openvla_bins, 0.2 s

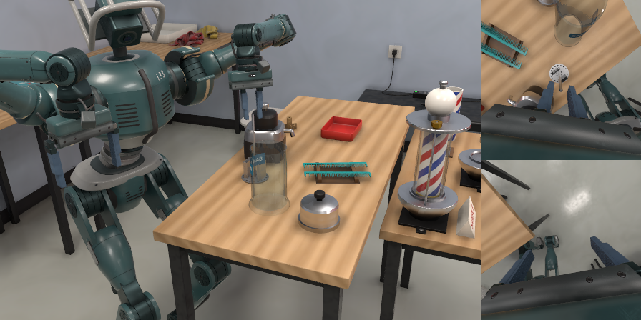R -301 20 949, 4 90 43, -72 33 -61, 110. L 34 -125 1297, 8 96 27, -98 13 -17, 26. Base. Camera 644, -4 -90 -43

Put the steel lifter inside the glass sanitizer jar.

128 128 128 128 128 128 255 129 139 132 128 128 128 46 128 128 128
